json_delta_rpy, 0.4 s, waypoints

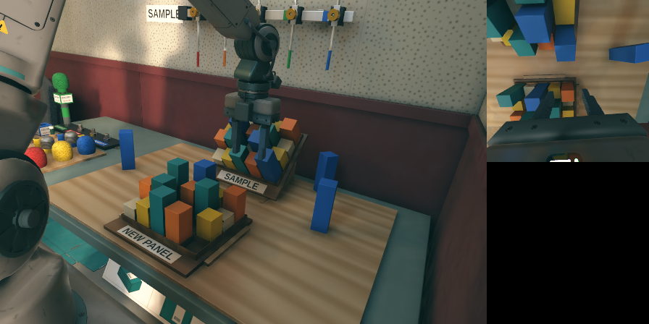R 543 2 180, 0 0 -100, 6 -100 0, 54. Base. Camera 10 -317 408, 79 49 -38, 55 -83 7

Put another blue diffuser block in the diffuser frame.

{"arm": {"position": {"x": 68.2, "y": -150.8, "z": -14.3}, "rotation": {"roll": -0.1, "pitch": 0.1, "yaw": 5.3}}}
